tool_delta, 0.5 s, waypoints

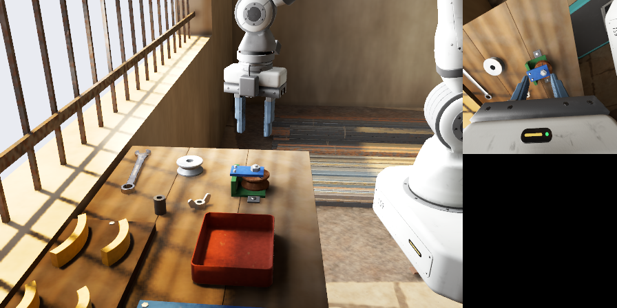R 42 330 868, -1 100 1, 93 1 -38, 45. Camera 456, 0 41 91, 100 1 0

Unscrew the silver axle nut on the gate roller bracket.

R482510532500500526500
